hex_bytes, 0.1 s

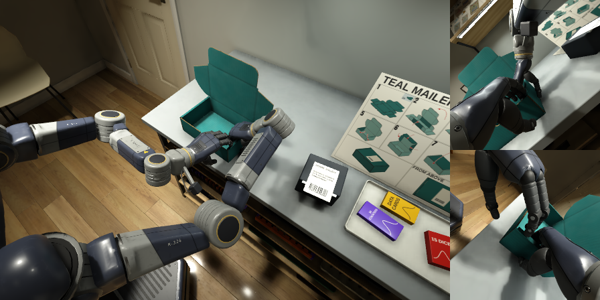R 34 664 497, 1 100 8, -80 -4 60, 8, tips 15 37 123, 22 61 125, 4 60 125, -12 59 120, -27 58 109. L -31 621 447, 36 84 40, -65 53 -54, 60, tips 15 -11 124, 21 -89 125, 4 -83 126, -12 -83 122, -28 -86 109. Base. Camera 1505, -2 80 59, 100 3 0

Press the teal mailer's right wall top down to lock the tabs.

800800800800800800E338008008008008008008008008008008008008008008008008008008008008008838008008007FF80F801800800800800800800800800800800800800
